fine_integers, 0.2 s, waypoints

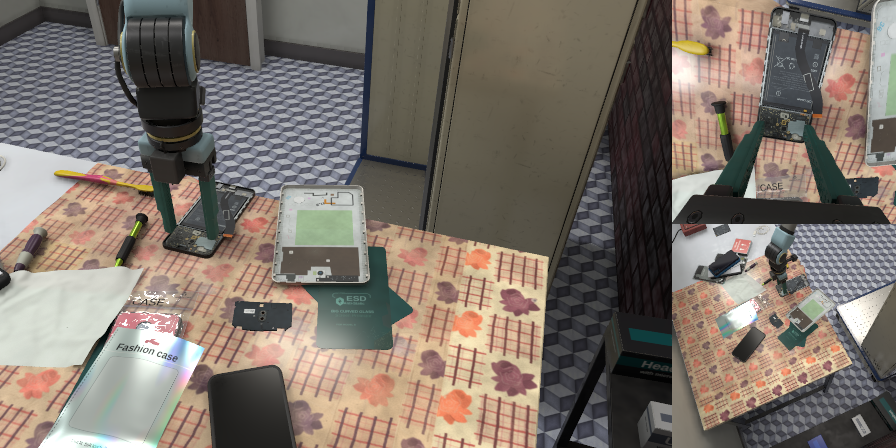R 765 -232 30, -1 -1 -100, -9 100 -1, 49. Camera 1304 131 551, -74 -22 -64, -30 95 2
76528,-23186,2989,1380,-31331,93,4878

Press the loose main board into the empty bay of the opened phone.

76596,-23128,2594,1381,-31323,87,3311
